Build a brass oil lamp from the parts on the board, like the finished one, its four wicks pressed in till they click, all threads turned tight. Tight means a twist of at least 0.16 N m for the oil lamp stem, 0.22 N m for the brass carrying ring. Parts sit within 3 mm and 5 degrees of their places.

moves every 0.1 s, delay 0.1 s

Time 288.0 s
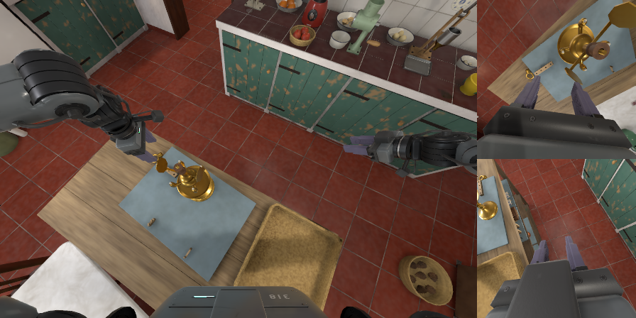C569 R601629315454577545570500572036e648564211 L427623306501600500520500402062e378533254 E500569

L465543521500504500500
L466542520501504500500e495526506
L466543520501504501500e495529506
L466543521501503501500e497532508
L465542521500503500500e500529509
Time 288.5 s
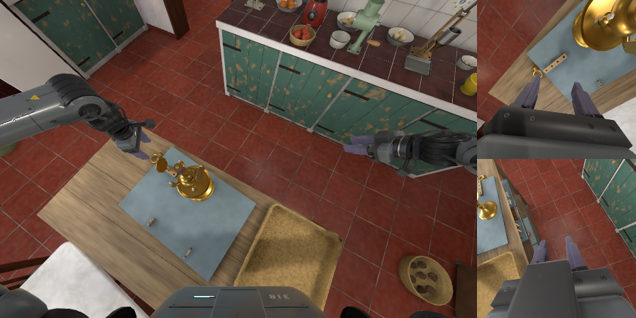C569 R601629315454577545570500572036e648564211 L408646317500600500513500401062e375546257 E500569

L465542521500504500500e502527509
L466543520501504501500e505526511
L467542520501503501500
L468540520501503500500
L470537519501504500500
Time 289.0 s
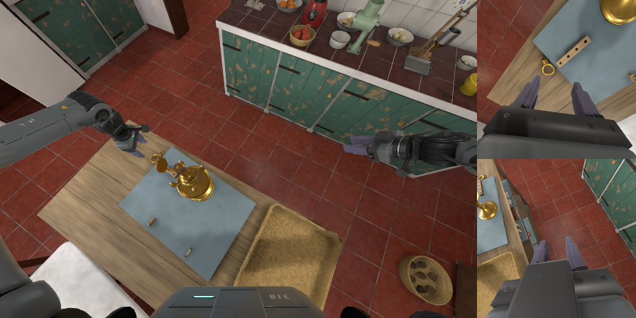C569 R601629315454577545570500572036e648564211 L389669328500600500506500400062e378561264 E500569

L477529514
L487519510500502500500
L494509505
L498503502
hold
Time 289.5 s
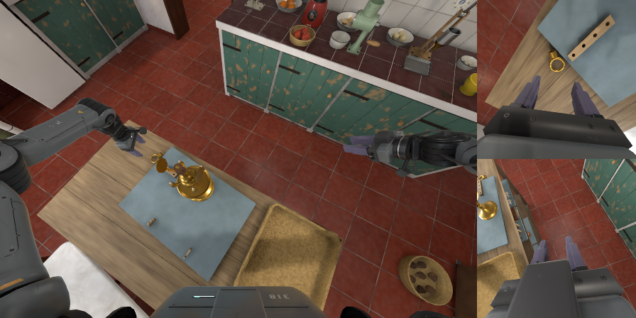C569 R601629315454577545570500572036e648564211 L380680333500600500502500400062e384570270 E500569

hold
hold
hold
R500502500 L500502500
R500508500e500508500 L500508500e499507499
R500517500e500518500 L501517500e499516499
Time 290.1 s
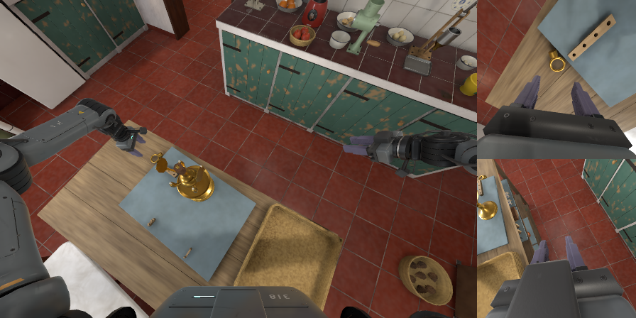C569 R601630315454577545570500572036e648564211 L380680333500600500502500400062e384570270 E500569

R500524499e500524500 L500523499e499523499
R500525500e500524500 L500525500e500524500
R500526500e500523500 L500527501e501525501
R500524500e500523500 L500525500e500524500
R500519500e500522500 L500519500e498520499
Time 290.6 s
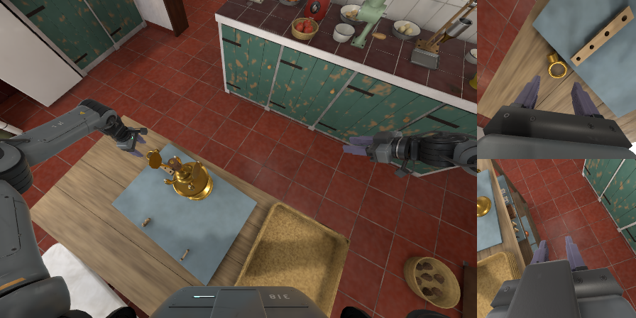C569 R601631315454577545570500572036e648563211 L380681333500600500502500400062e385569270 E500569

R500511500e500516500 L500511500e498513498
R500504500
hold
hold
hold
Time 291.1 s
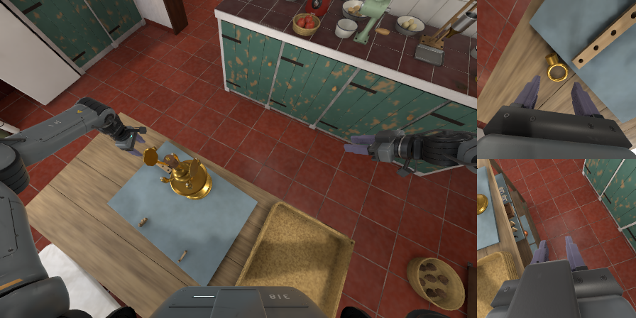C569 R601629315454577545570500572036e648564211 L380679333500600500502500400062e384569270 E500569

hold
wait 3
L500511499501499500500
L499522499
L499526498500499501500
L500524500
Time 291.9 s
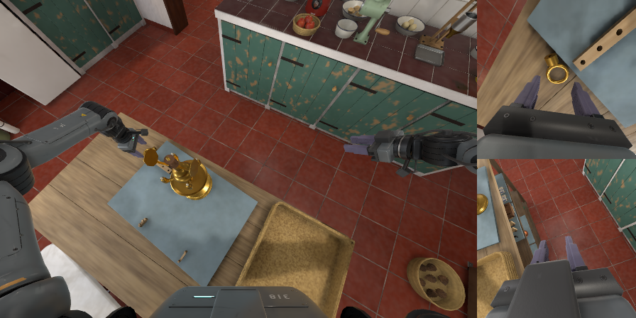C569 R600629315454577545570500572036e648564211 L380684333500600500503500400062e385572270 E500569

L500520501
L500516500
L500509500
hold
hold
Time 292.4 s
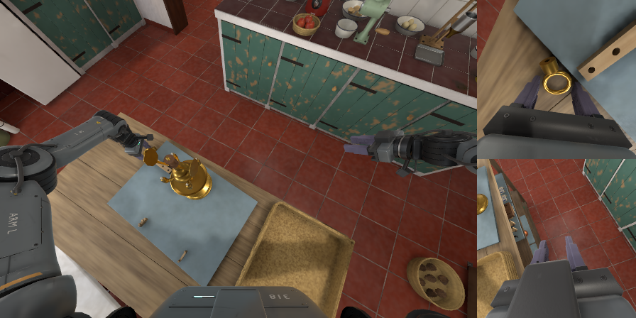C569 R601629315454577545570500572036e648564211 L380694333499600500504500400062e389579272 E500569

L500500500500500500460
L500500500500500500460
L500500500500500500460
hold
L500500500500500500460
L500500500500500500490
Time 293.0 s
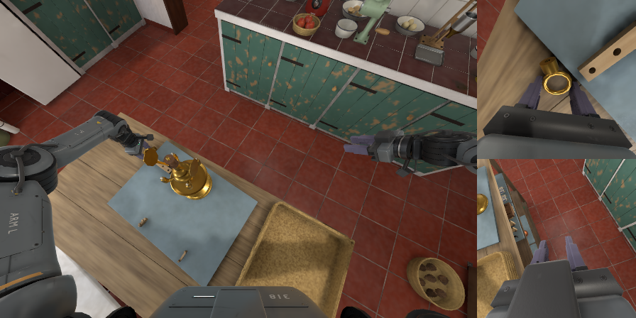C569 R601629315454577545570500572036e648564211 L380694333499600500504500400054e389579272 E500569

L500500500500500500490
L500500500500500500490
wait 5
L500486500
L502473500501498499500
L508470504502492495500
L516476506502485490500
L523485507503480487500
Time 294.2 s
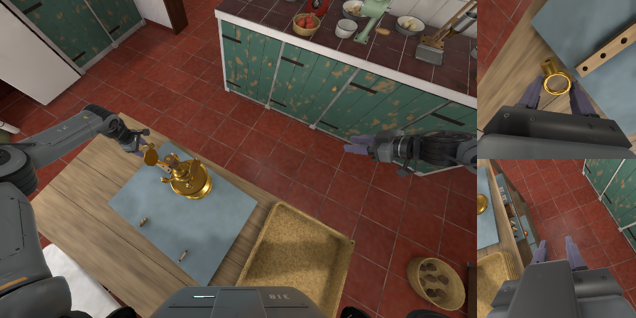C569 R600629315454577545570500572036e648564211 L382684334504600502512502401054e384573270 E500569

L526490508503478486500
L527491508502478485500
L527490508500479484500
L527488506499479483500
L527485505498479483500
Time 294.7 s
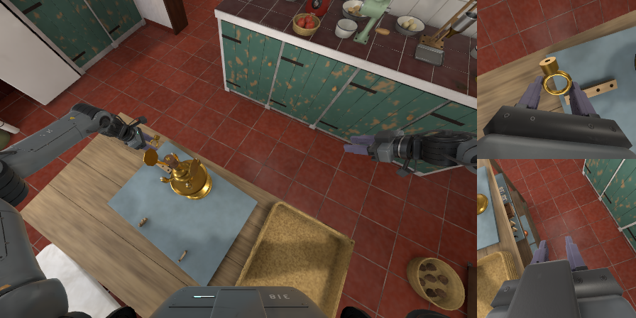C569 R601629315454577545570500572036e648564211 L397678338529595512551495414054e378575264 E500569

L527483504497480482500
L527482504495481482500
L527479503494481481500
L527477501493482481500
L526476499491484481500
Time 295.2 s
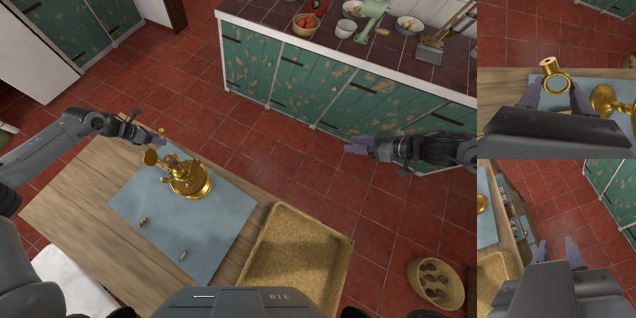C569 R601629315454577545570500572036e648564211 L412668340553582520573467440054e373578257 E500569

L526474499490485481500
L526471498488485480500
L524470495487486480500
L523469494486488480500
L523467492485490480500
